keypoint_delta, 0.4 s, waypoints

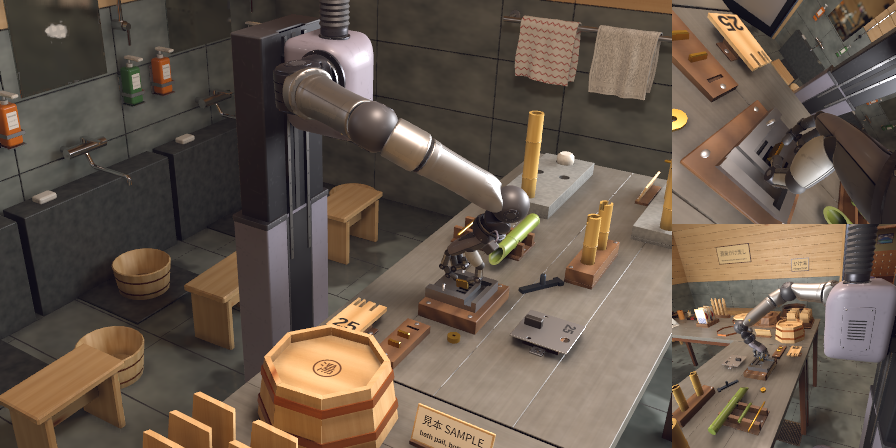R 247 811 1376, 8 99 -7, -82 11 56, 11, tips 14 23 91, 15 54 92, 5 38 52, -8 36 47. Base. Camera 874, 0 44 90, 100 0 0

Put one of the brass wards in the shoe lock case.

R500505501492500507510498495t500504498i501493497m500500501r500500500 B500500500
